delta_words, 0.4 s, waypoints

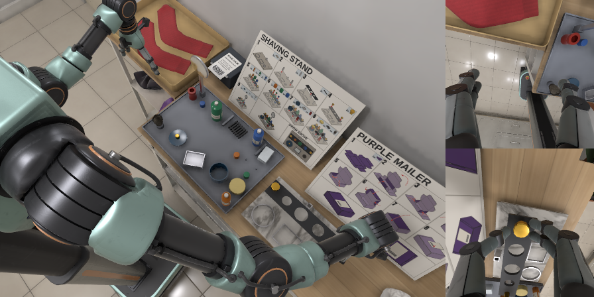R 338 929 116, 0 100 0, -54 0 -84, 31, tips 0 -24 145, 12 24 147, -12 23 147. L -292 843 722, 0 100 0, 79 0 -61, 126, tips 0 75 145, 12 -74 147, -12 -74 147. Base. Camera 1032, 0 91 41, 100 0 0

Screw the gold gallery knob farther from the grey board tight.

R left 2 ccw 53 open 1t500499500i500500500m500500500 L right 0 tipaway 0 B500501500
